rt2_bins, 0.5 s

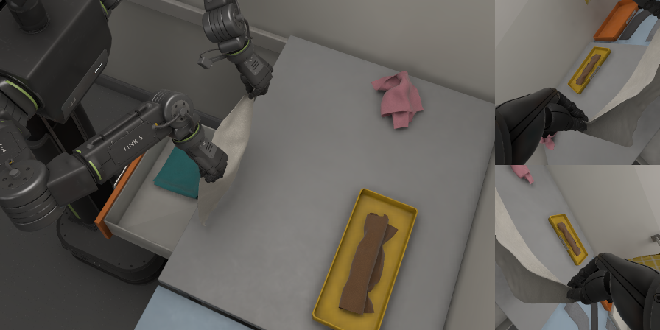R 513 -108 1165, -10 -25 -96, 98 13 -14, 0, tips 13 30 106, 20 41 105, 7 40 106, -9 36 47, -18 35 43. L 510 129 1167, -12 11 -99, -97 18 14, 0, tips 13 -35 106, 21 -42 106, 4 -41 107, -9 -36 47, -18 -35 43. Base. Camera 806 -534 2172, -20 42 -88, 91 41 -1

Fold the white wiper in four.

0 128 128 129 126 129 129 253 128 128 128 128 128 128 128 128 128 128 128 128 128 128 128 128 128 128 128 128 128 255 128 128 128 128 128 128 128 128 128 128 128 128 128 128 128 128 128 128
